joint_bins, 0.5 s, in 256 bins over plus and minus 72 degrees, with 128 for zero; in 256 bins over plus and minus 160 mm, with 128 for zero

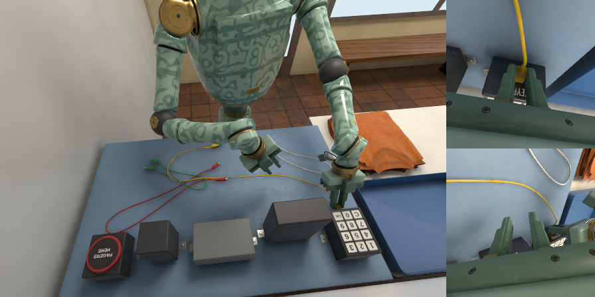R joints 35 29 -34 105 88 -99 75, 475 -113 119, 21 50 -84, -1 86 51, 26. L joints 60 -2 -54 42 52 -68 37, 653 31 47, 46 -16 -88, 33 94 1, 16. Torso joints 403. Base. Camera 732 -401 709, -54 24 -80, 43 90 -2

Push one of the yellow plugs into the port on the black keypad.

128 128 128 127 128 128 127 60 129 126 127 121 126 136 124 1 128 128 128 128
